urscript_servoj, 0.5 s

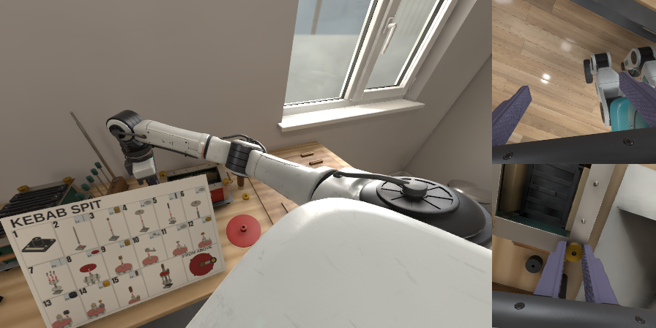R joints 71 20 -55 64 -120 105 147, 588 -186 130, 1 0 -100, -92 40 -1, 23. L joints 12 127 26 129 -38 92 -135, 247 279 365, 0 0 -100, 0 -100 0, 128. Torso joints 338. Base. Head -52 38. Camera 123 -68 560, 49 -62 -61, -79 -61 0
servoj([1.2429, 0.3541, -0.9634, 1.1093, -2.0858, 1.8378, 2.5672]) # right
rq_move(209) # right
servoj([0.2071, 2.2230, 0.4541, 2.2513, -0.6551, 1.6049, -2.3560]) # left
rq_move(0) # left
set_torso([0.338])
set_base([0.000, 0.000, 0.0000])
set_head([-0.9092, 0.6579])

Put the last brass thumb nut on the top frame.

servoj([1.2385, 0.3501, -0.9524, 1.1099, -2.0965, 1.8442, 2.6787]) # right
rq_move(255) # right
set_base([0.000, 0.000, -0.0002])
